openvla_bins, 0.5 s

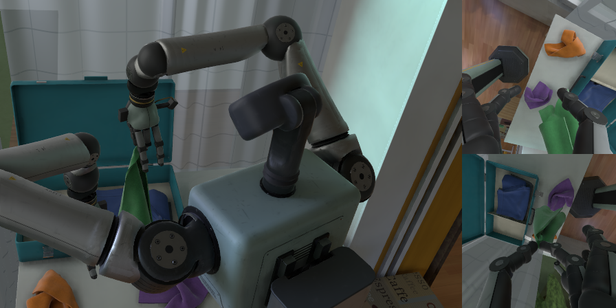R -240 -26 1273, -18 70 69, 55 65 -52, 1, tips 0 -11 144, 23 77 145, 0 8 145, -23 82 144. L -362 232 1234, -12 79 60, -55 -55 63, 60, tips 0 40 145, 23 -103 129, 0 -38 147, -23 -102 130. Base. Camera 1320, 13 -80 -59

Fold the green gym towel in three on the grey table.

129 122 123 128 128 128 0 128 128 128 128 128 128 128 128 128 128 128 128 129 121 124 128 128 128 122 128 128 128 128 128 128 128 128 128 128 128 128 128 128 128
